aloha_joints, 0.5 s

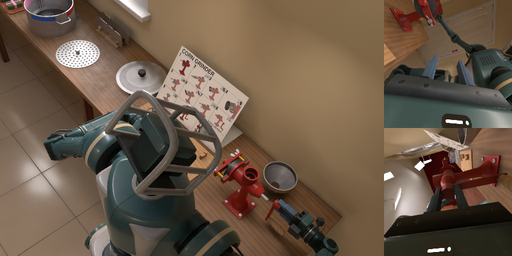R joints 42 52 -61 71 162 -76 -20, 469 -201 946, 1 100 0, -1 0 -100, 30. L joints -27 48 17 110 140 -86 -32, 279 250 993, 1 -100 0, -52 -1 86, 46. Torso joints 425. Base. Camera -306 -402 2154, 49 42 -76, 74 -67 10
[-0.465, 0.829, 0.304, 1.919, 2.442, -1.494, -0.554, 0.42, 0.727, 0.913, -1.066, 1.235, 2.833, -1.319, -0.347, 0.27, 0.425, 0.000, 0.000, 0.000]

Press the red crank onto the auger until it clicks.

[-0.465, 0.831, 0.307, 1.922, 2.444, -1.493, -0.551, 0.42, 0.646, 0.930, -0.980, 1.334, 2.793, -1.287, -0.318, 0.00, 0.424, 0.000, 0.000, 0.000]
